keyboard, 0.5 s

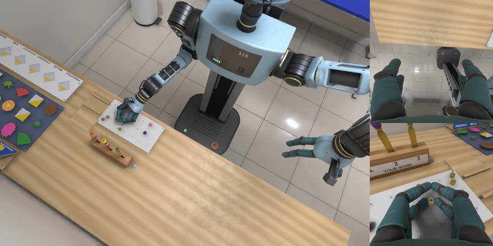R -238 1050 436, -67 54 -51, -61 0 79, 0, tips 19 -7 130, 19 6 130, -19 14 132, -19 -15 132. L 388 623 148, 0 100 0, -89 0 46, 112, tips 19 66 131, 19 -66 131, -19 -66 131, -19 66 131. Base. Camera 1078, 6 93 37, 100 -6 0

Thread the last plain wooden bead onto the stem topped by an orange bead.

R> a8 r45 s9 i1 q2 l2 thumb 0 10 -5 index 0 -15 -7 middle 0 -14 -9 ring 0 14 -8
